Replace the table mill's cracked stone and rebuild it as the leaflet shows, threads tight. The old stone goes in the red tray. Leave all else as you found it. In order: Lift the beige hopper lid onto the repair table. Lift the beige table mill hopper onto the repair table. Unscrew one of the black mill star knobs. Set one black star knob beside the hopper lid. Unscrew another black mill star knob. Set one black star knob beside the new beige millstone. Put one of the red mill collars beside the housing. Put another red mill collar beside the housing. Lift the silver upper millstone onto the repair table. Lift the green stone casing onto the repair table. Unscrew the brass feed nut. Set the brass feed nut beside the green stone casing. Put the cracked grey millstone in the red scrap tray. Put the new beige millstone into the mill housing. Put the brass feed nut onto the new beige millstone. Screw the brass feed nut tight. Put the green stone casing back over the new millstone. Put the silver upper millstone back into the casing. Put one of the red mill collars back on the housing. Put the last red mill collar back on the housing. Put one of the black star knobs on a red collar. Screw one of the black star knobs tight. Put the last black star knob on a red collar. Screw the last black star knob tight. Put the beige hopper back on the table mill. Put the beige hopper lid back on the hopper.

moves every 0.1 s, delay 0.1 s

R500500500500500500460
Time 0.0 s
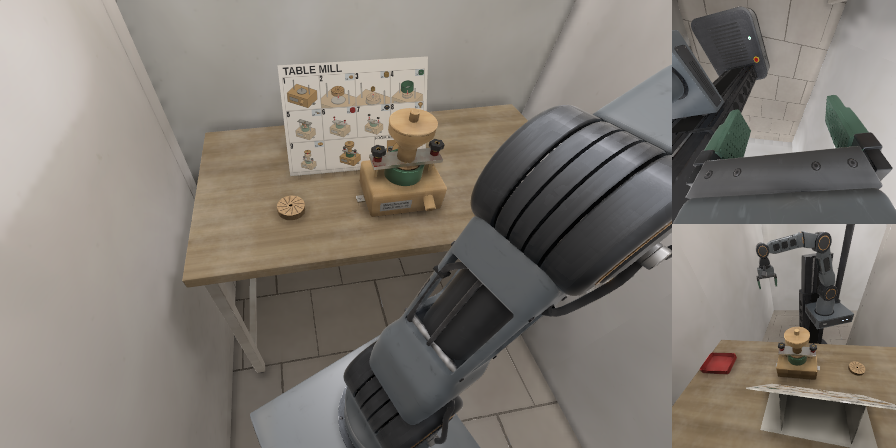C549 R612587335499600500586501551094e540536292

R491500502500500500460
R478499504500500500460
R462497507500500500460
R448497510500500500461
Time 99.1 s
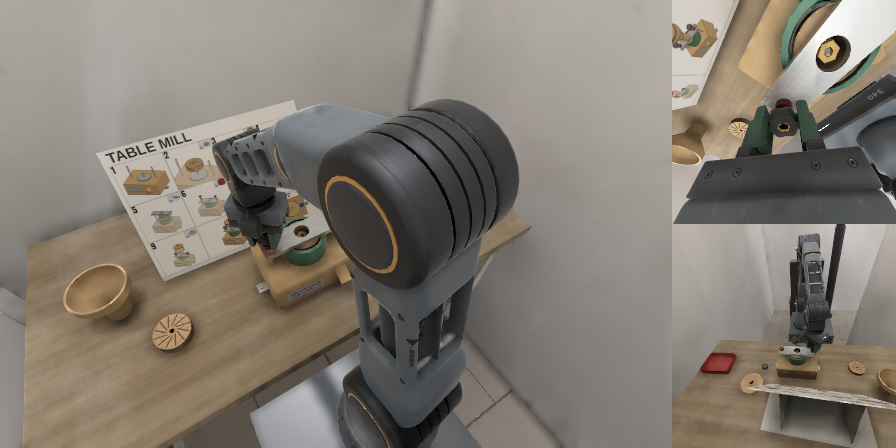C549 R466624349500600499600500505032e512535291

R499500502501443500500
R499500502501442500500
R499500502501442500500
R498500502501443500500
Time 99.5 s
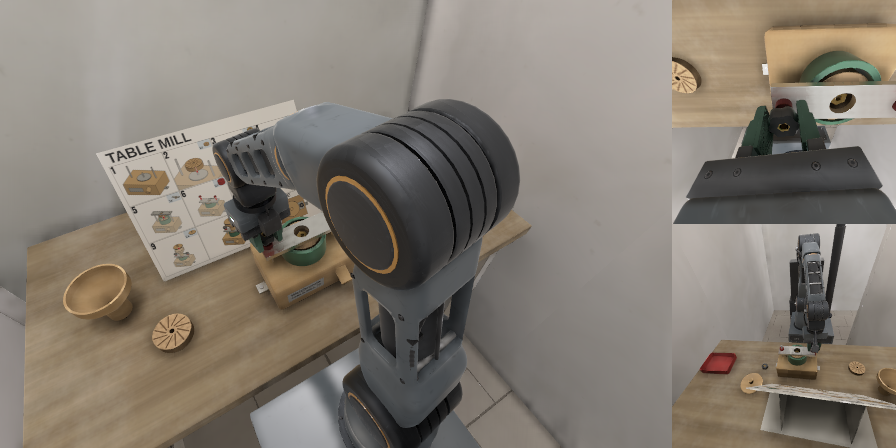C549 R466624349500600499560501580032e512535291

R498500501501443500500
R498500501501442500500
R498500501501442500500
R498500501501443500500
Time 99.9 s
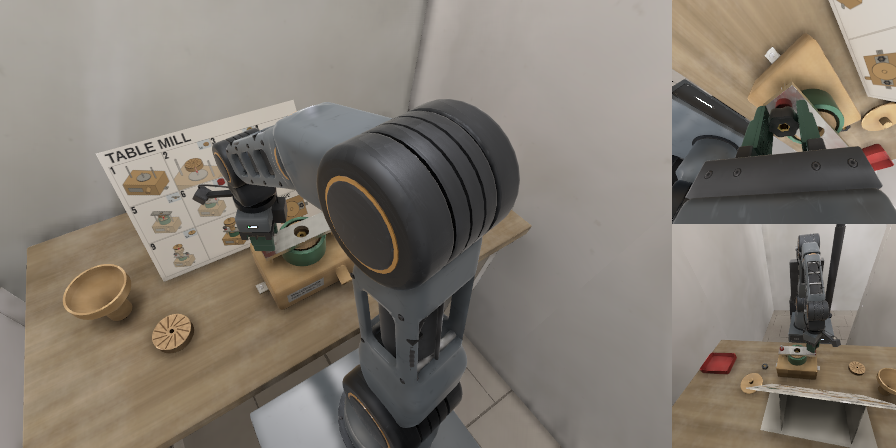C549 R466624349500600499477501597032e512535291

R498500501501443500500
R498500500501442500500
R498500500501442500500
R499499500500443500500
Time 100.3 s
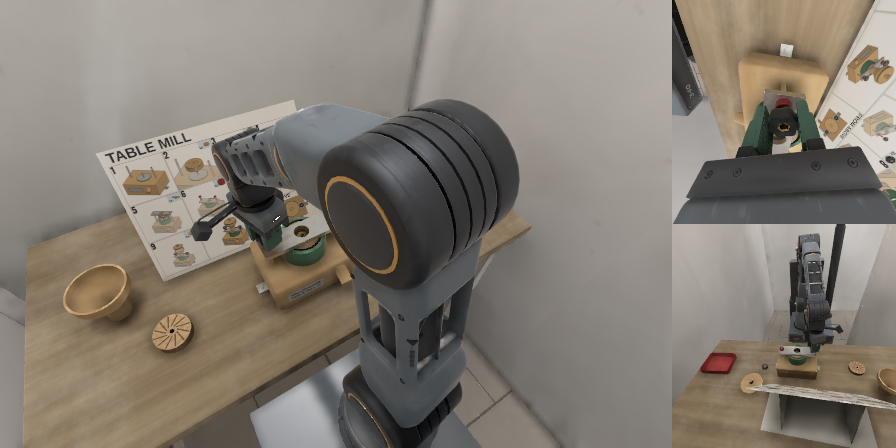C549 R466624349500600500407500536032e512535291

R499499500500443500500
R499498500500443500500
R499498500500458500500
R499499500500481500500
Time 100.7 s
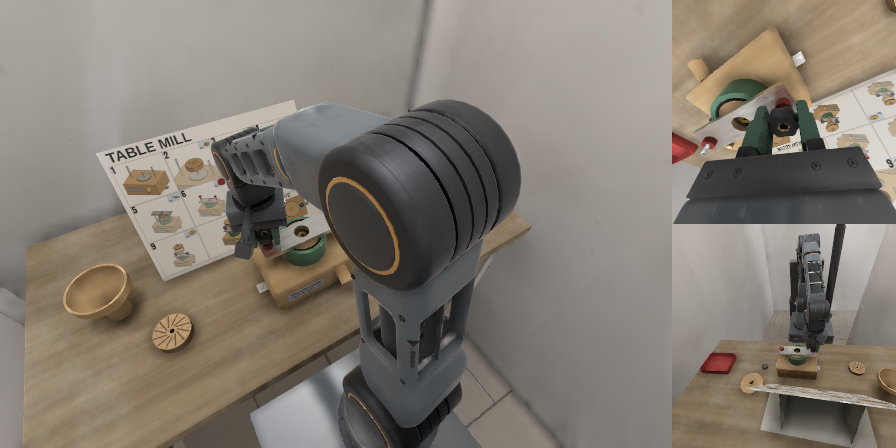C549 R466624350500600500405500470032e513534291

R500500500
hold
hold
R500496500
R500489500
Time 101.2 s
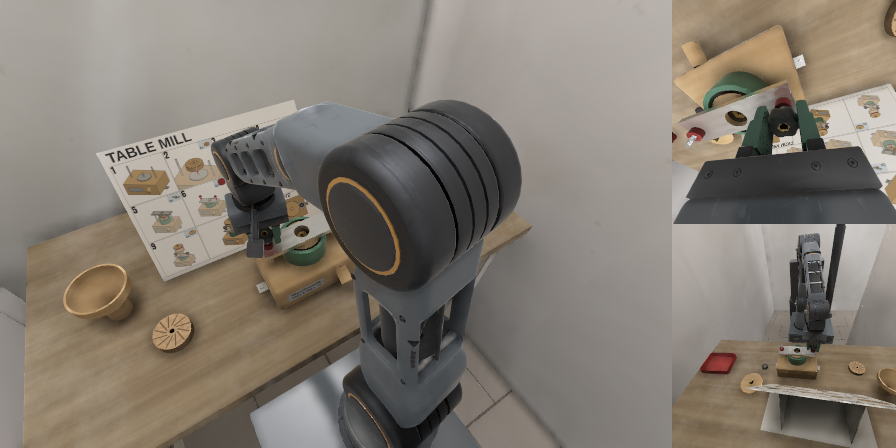C549 R466623349500600500406500466032e513534291

R499480498
R496473496
R492481492500511500500
R487500488499529500500
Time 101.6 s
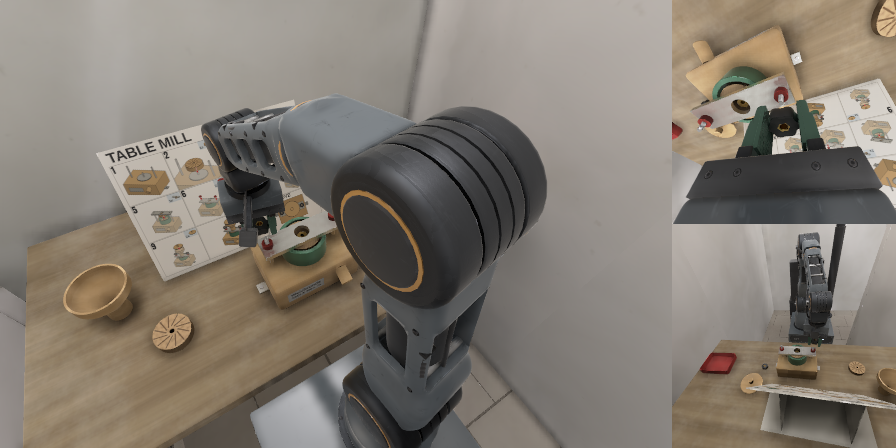C549 R464614348500600501404500473032e515534287

R484515486499541500500
R484520486500546500500
R486521487500549501500
R486521487500550501500
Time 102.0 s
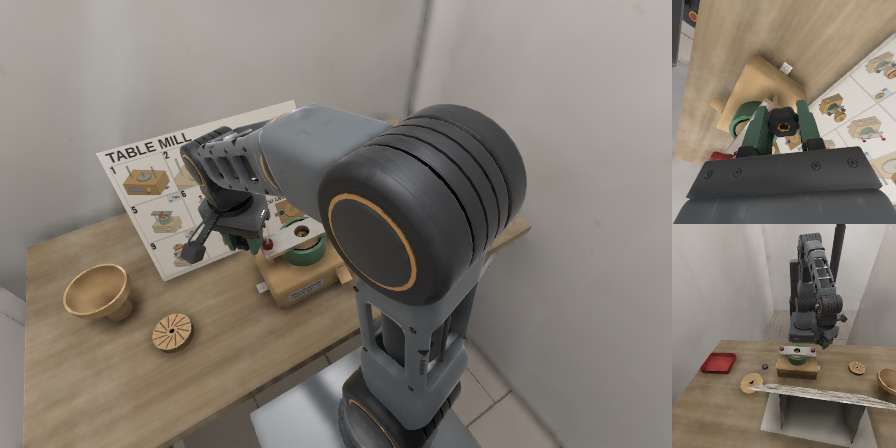C549 R457622342500600500408500539032e512534289

R486522487500550501500
R486522487500551501500
R487521487500551501500
R486521488500551500500
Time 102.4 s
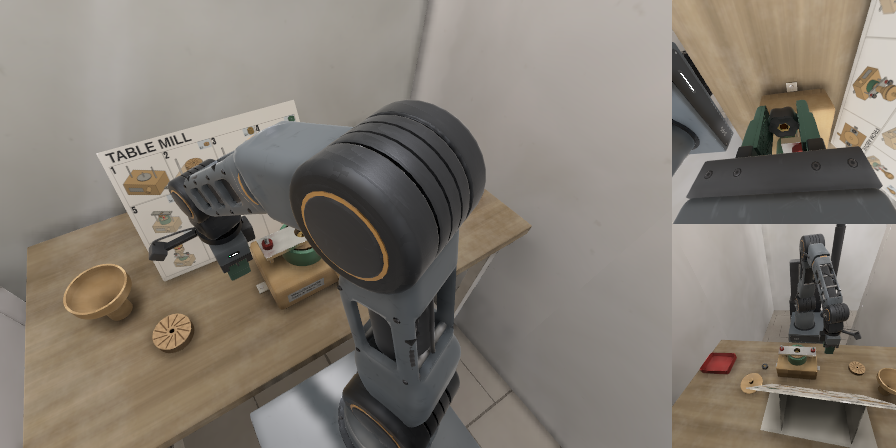C549 R451631336500600500461500592032e507535291

R486522488499550500500
R487522488499548501500
R489523489500543501500
R490525490500538500500
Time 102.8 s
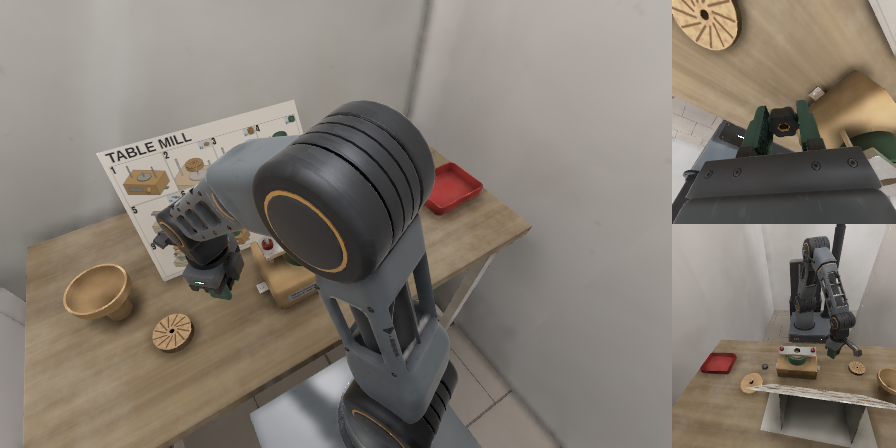C549 R445641331500600500531500595032e500538295

R492531493500525500500
R495537495500511501500
R497536497
R499529499
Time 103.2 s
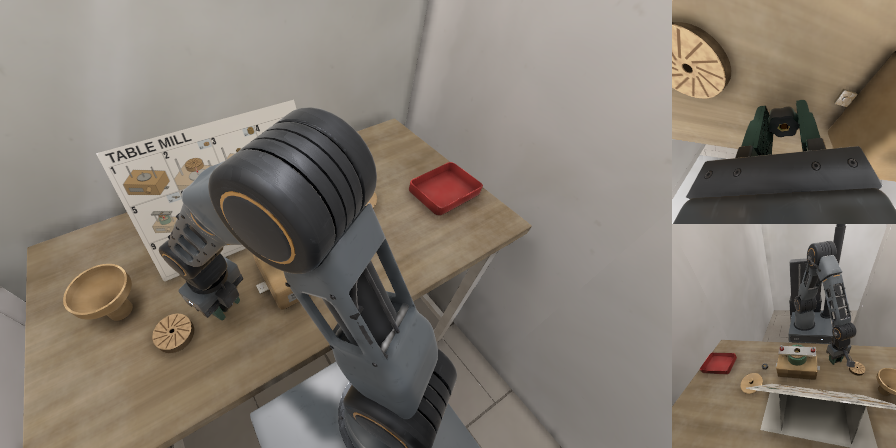C549 R443656328500600500552500585032e490542299

R500520500
R501512500
R500506500
hold
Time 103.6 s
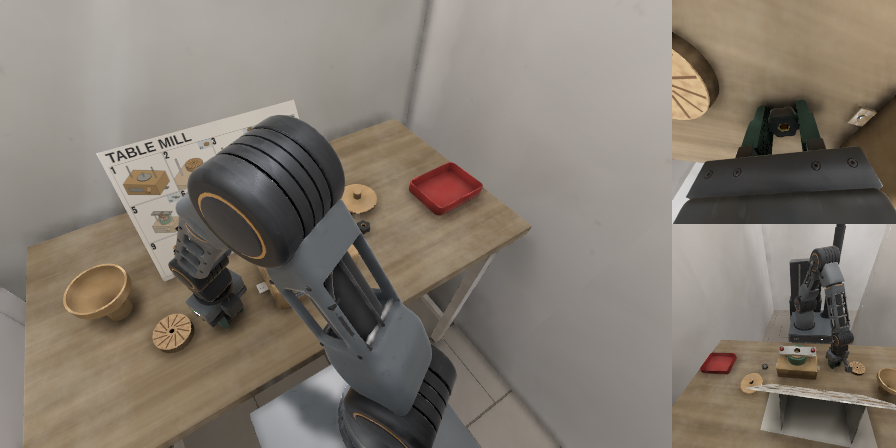C549 R443662328500600500552500585032e486545302

R500503500
hold
R500500500
hold
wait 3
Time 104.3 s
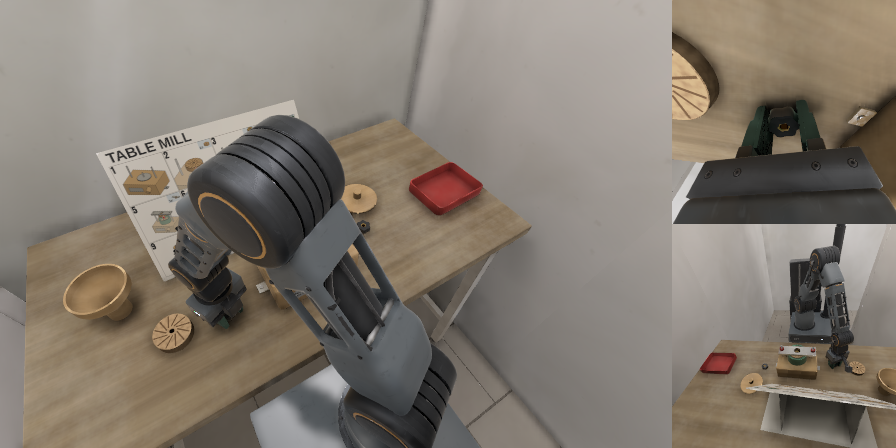C549 R443662328500600500552500585032e487545302

R500500500500500500511
hold
hold
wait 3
R500495500
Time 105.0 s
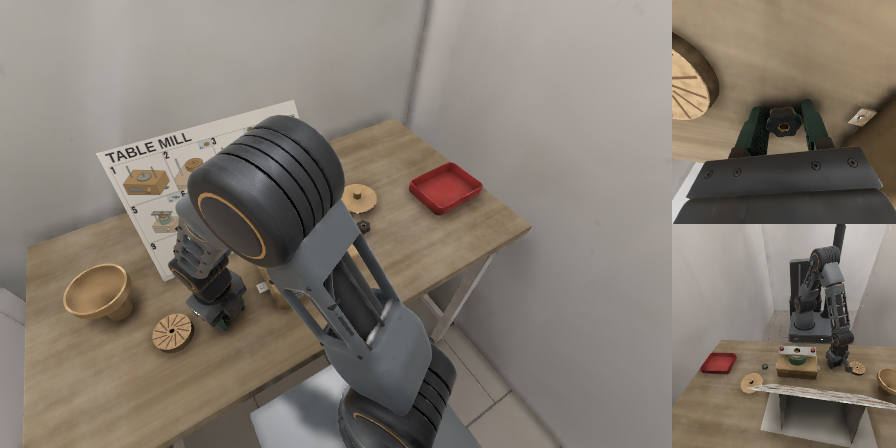C549 R443662328500600500552500585043e487545302

R500485500
R500473500
R501461500
R501453501
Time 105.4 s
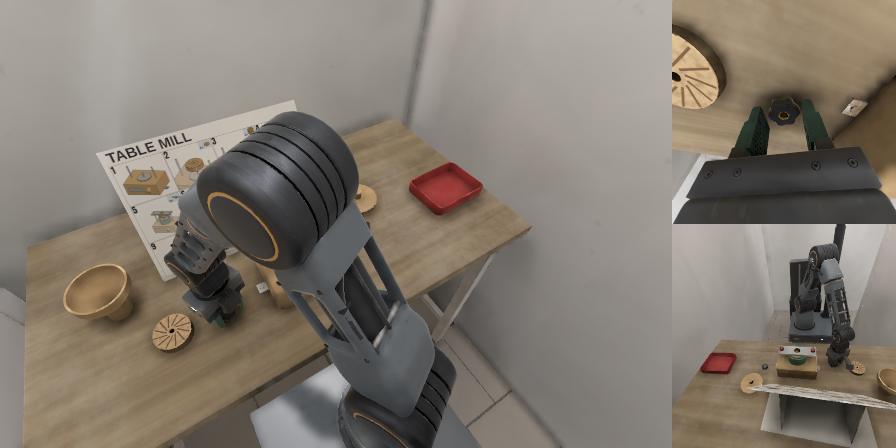C549 R443654328500600500552500585043e494540297

R500450501
R502451503500501499500
R509452508500504499500
R519457518500511500500
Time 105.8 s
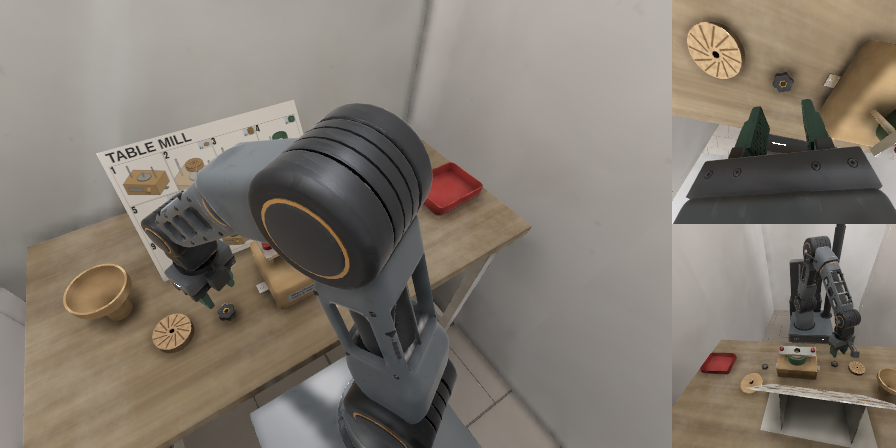C549 R445629330500600500554500584043e506535290

R531466529499520500500
R539476536499527500500
R542485539500528499500
R535499532500522499500
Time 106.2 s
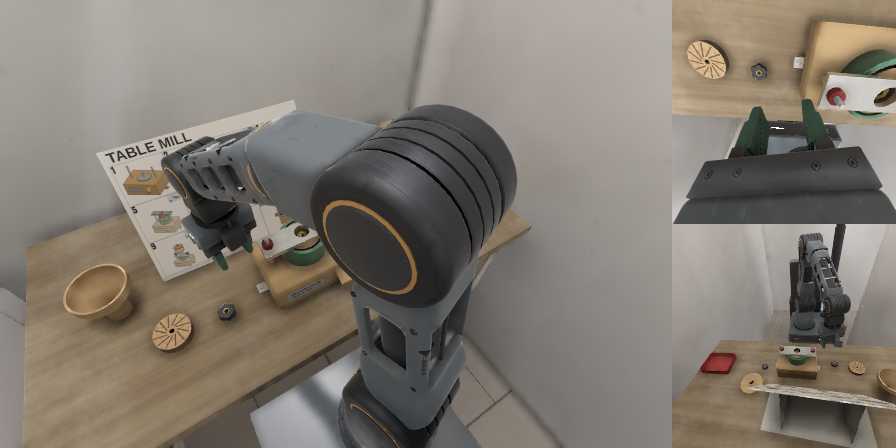C549 R458618342499600499577501564043e514534288

R520518520500511499500
R509528509
R503525503
R501516501501500500500
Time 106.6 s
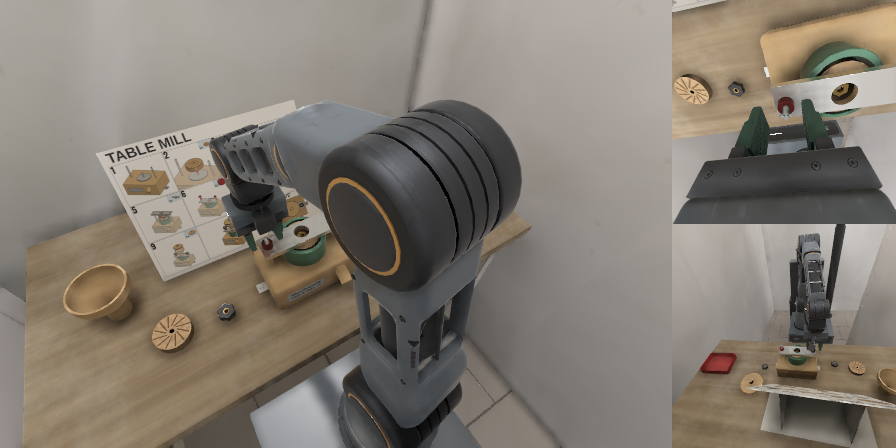C549 R466626349500600499585500552043e512535292

R500507500
hold
R500500500
hold
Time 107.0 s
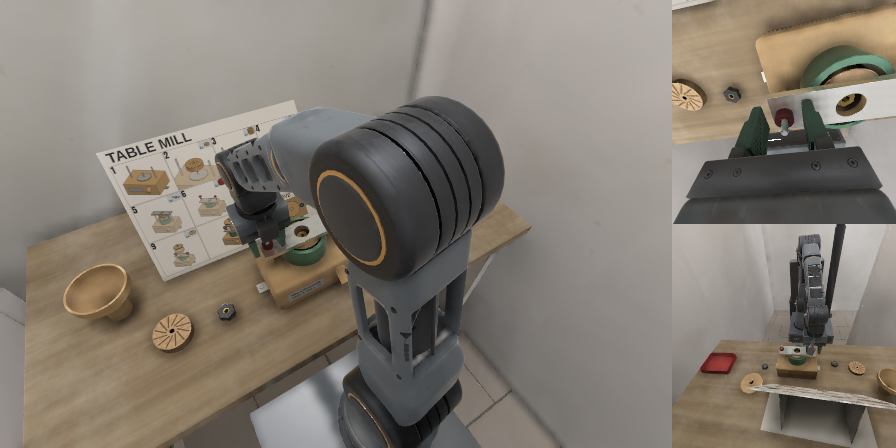C549 R466629349500600500585500552043e511535293

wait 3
R500500500500500500460
R500500500500500500460
R500500500500500500460
hold
hold
R500500500500500500465
hold
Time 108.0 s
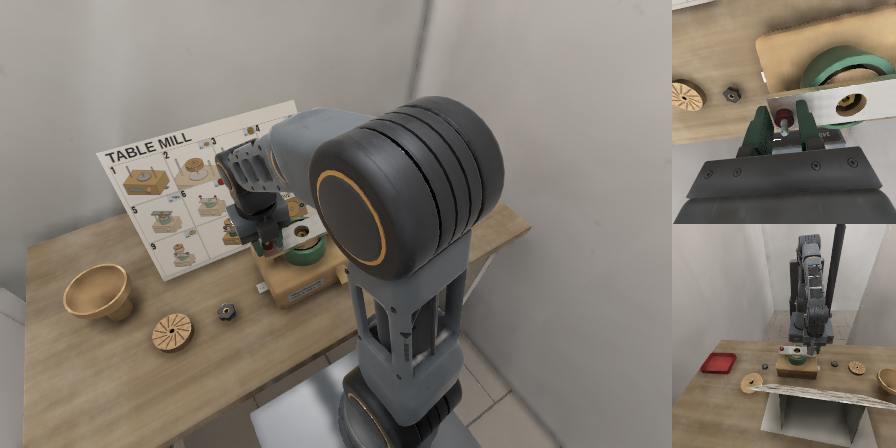C549 R466629349500600500585500552022e511535293

hold
R500497500
R500491500
R500486500
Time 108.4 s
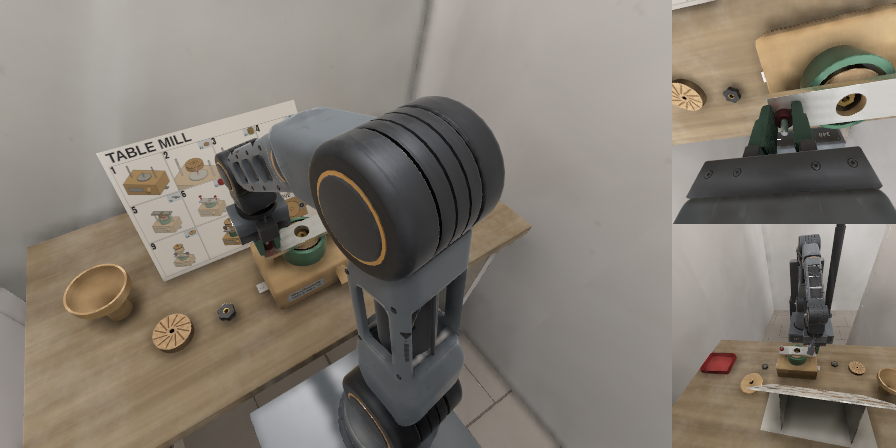C549 R466628349500600500585500552021e512535292

R500485500
R500482500
R498477500
R489478499
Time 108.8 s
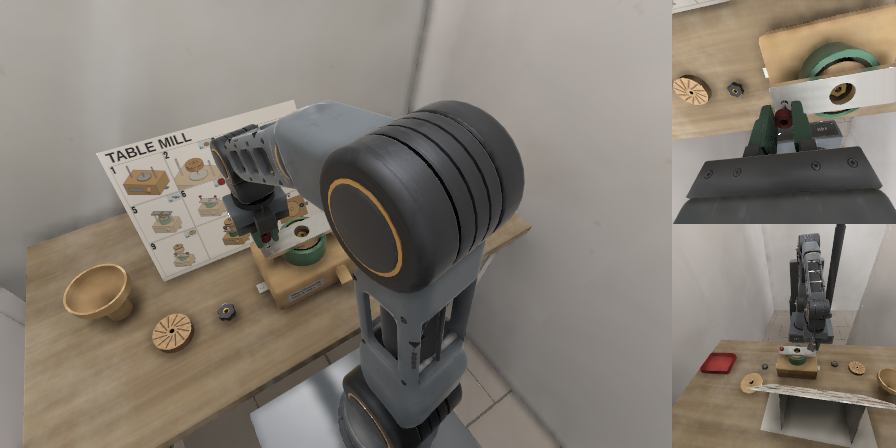C549 R465618349500600500585500552021e514534289

R470489497
R455504496
R448518496
R452529496
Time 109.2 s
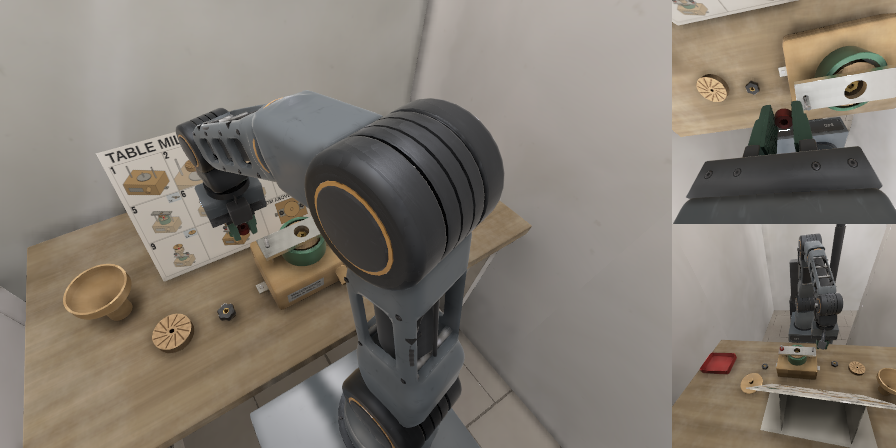C549 R448619348501600500585499552021e505536295

R462537496
R475540497
R487540499
R496540500
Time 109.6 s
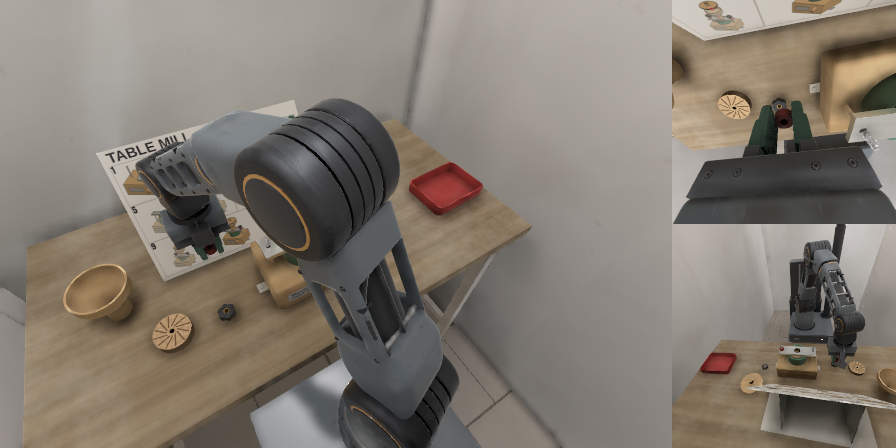C549 R437633346501600500585499552021e493542302

R500540500
R500540500
R500539500
R500534500
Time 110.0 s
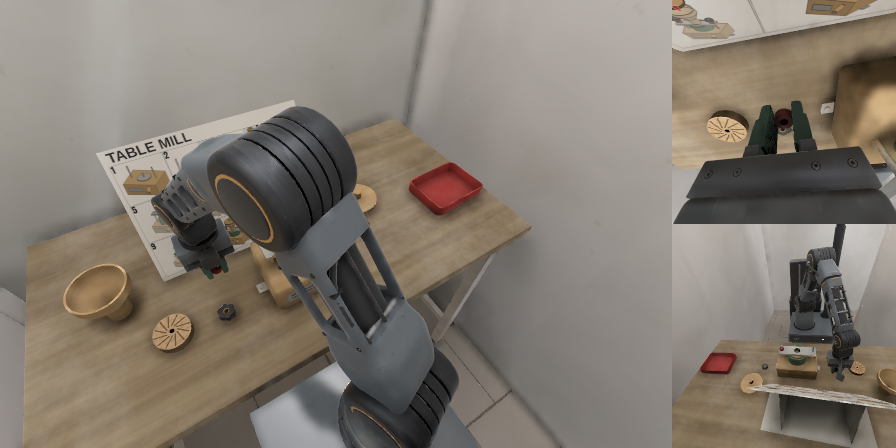C549 R436651346501600500585500552021e486547308

R501526500
R501518500
R500512500
R500508500
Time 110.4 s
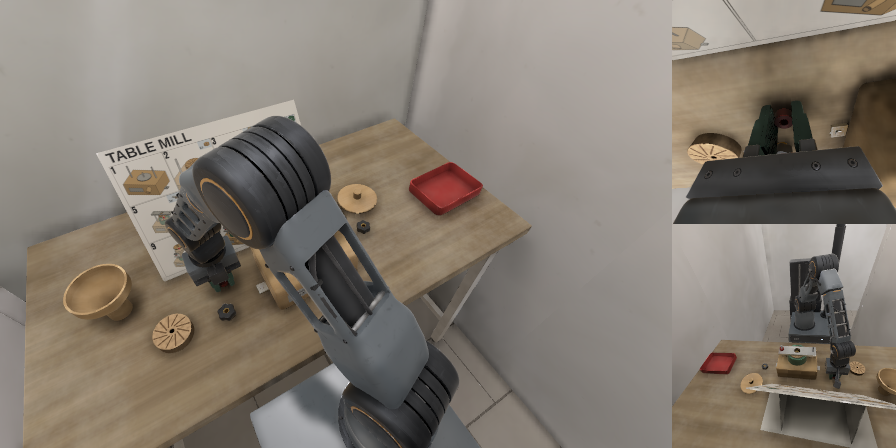C549 R436661347500600500585500552021e482551311

hold
hold
R500500500500500500519
hold
hold
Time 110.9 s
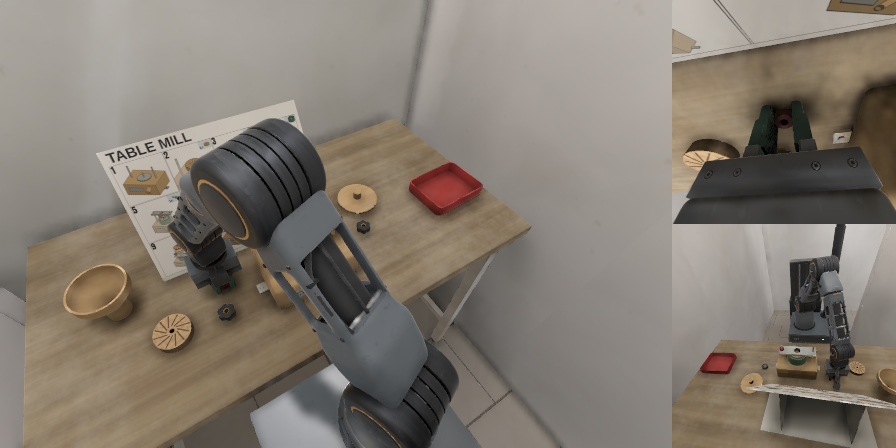C549 R436663347500600500585500552021e482551311

hold
hold
hold
R500499500
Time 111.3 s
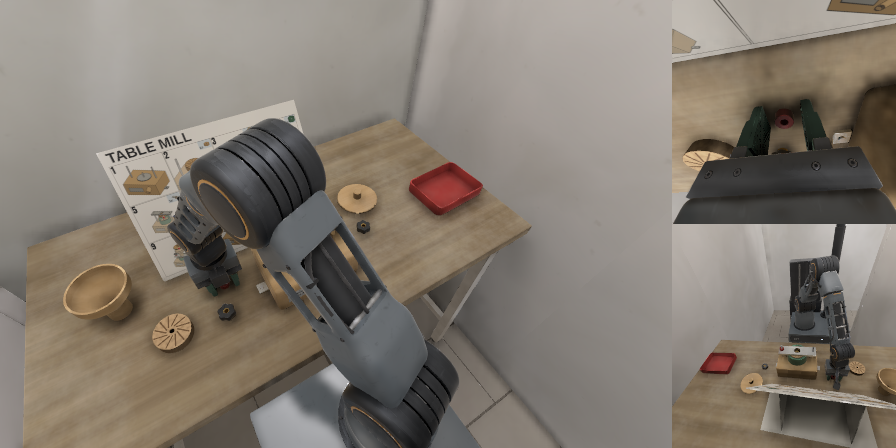C549 R436663346500600500585500552040e482551311

R500491500
R500479500
R500467500
R500458500
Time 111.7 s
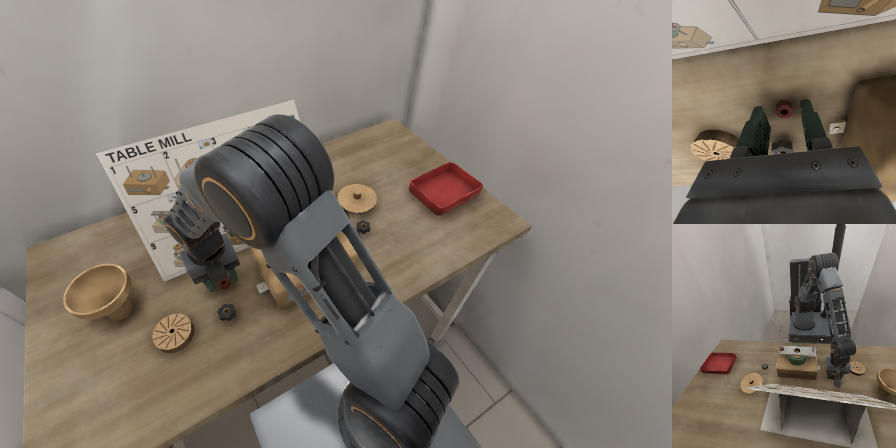C549 R436654347500600500585500552040e486547308

R500454500
R501454500
R505454502
R513456504
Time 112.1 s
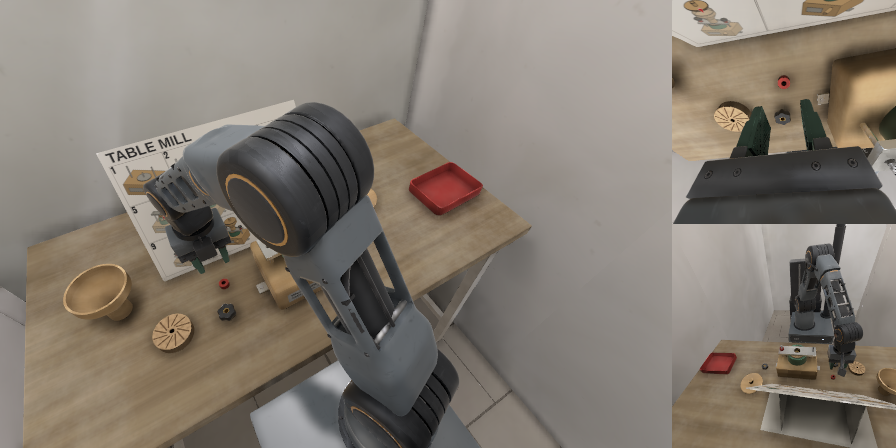C549 R437634347500600500585500552040e495541301

R528465510
R543476516
R552485519
R555489520
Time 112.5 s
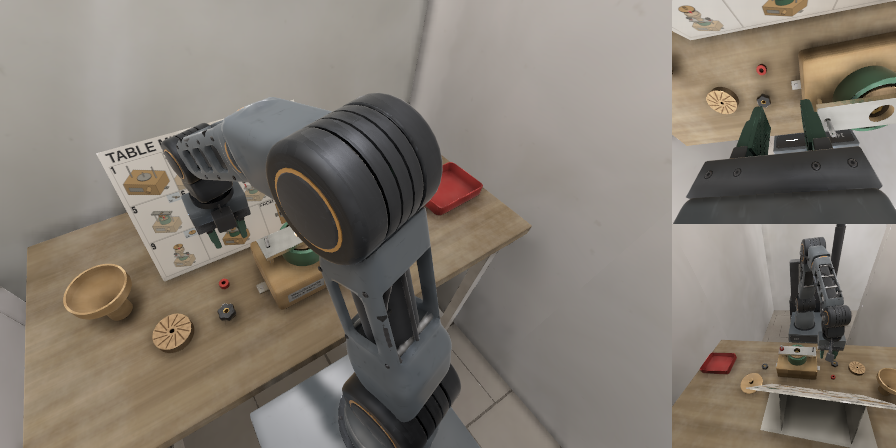C549 R454622353500600500585500552040e506536296

R556490520
R556490519
R556491519
R555492520
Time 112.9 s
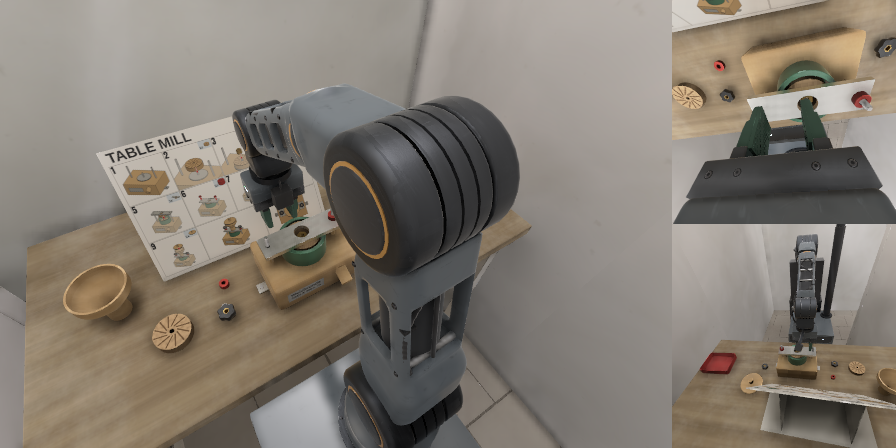C549 R478617362499600500585501552040e515535293

R552499519
R546509517
R530520511
R514527505
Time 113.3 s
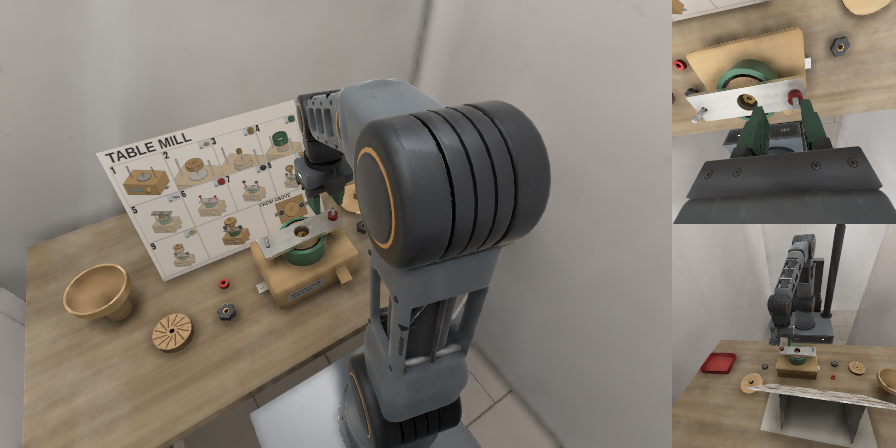C549 R496620368499600500585501552040e517535294

R504525502
R501520500
R500511500
hold
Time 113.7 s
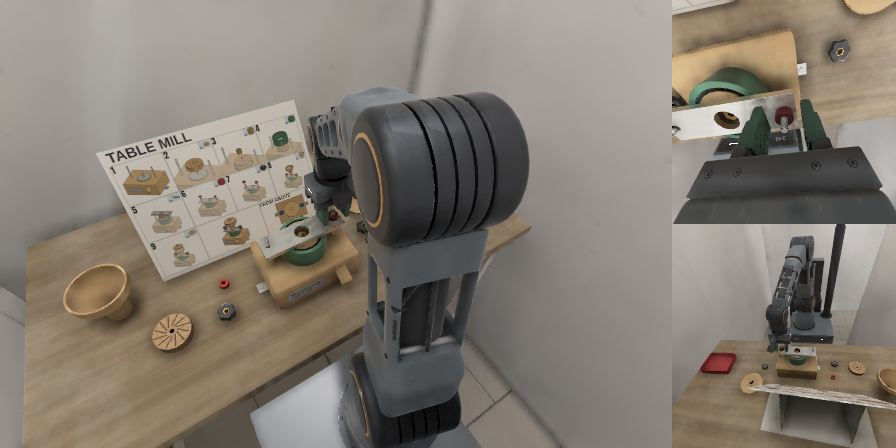C549 R497629369500600500585500552040e516536298

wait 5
R500500500500500500460
hold
hold
hold
hold
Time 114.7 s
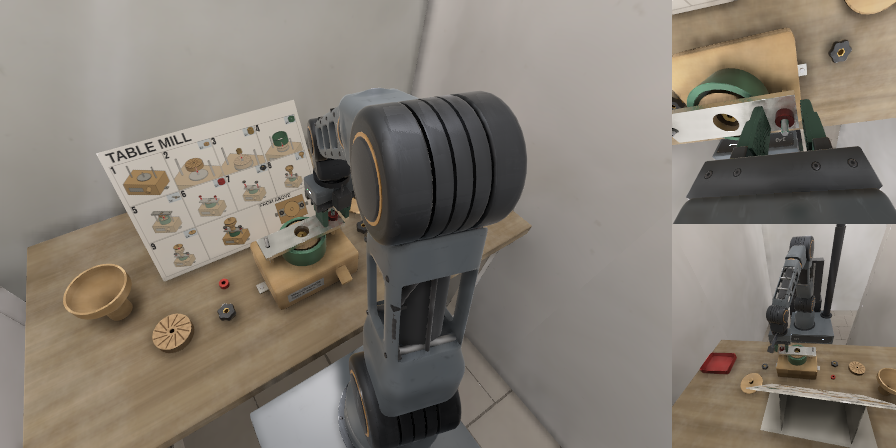C549 R497629369500600500585500552027e516536298

hold
hold
hold
R500497500
R500491500
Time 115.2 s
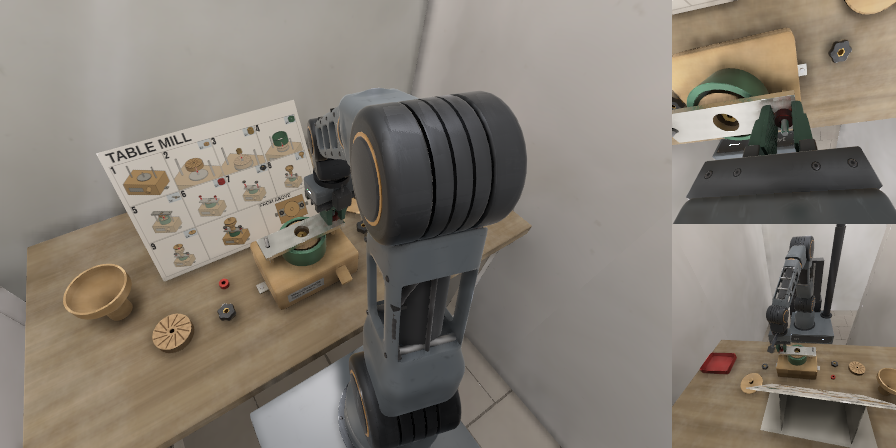C549 R497629369500600500585500552021e516535298

R500486500
R500485500
R501482500
R502477500
